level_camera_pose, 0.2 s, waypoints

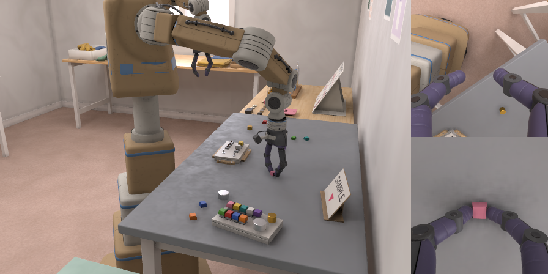R 223 522 1112, 0 100 0, -44 0 90, 14, tips 0 -16 147, 0 15 147. L -17 316 1753, 0 100 1, 83 0 56, 32, tips 0 24 147, 0 -24 147. Base. Camera 1378, 0 34 94, 100 1 0
R556630528500600500456500590014t500500500i500500500 L496579688500600501583500556032t500500500i500500500 B500500500

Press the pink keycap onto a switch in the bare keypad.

R556631528500600500456500590000t500512494i500482492 B500500501
